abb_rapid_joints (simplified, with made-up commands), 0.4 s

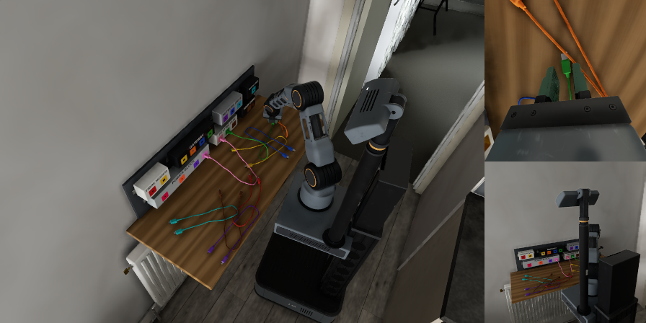R joints 43 32 106 -35 26 64, 400 -386 944, 8 -41 -91, -98 -20 1, 26. Torso joints 528. Base. Camera 35 859 2099, 26 -59 -76, -92 -40 0
MoveAbsJ [43.5,31.8,106.0,-34.6,25.7,64.4], v10, fine, tool0;
g_MoveTo 25.5;
Set_torso [528.1];
Set_base [0.0,0.0,0.0];

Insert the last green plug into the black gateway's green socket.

MoveAbsJ [43.5,34.5,106.5,-39.0,22.9,69.1], v60, fine, tool0;
Set_base [-0.1,0.0,0.0];
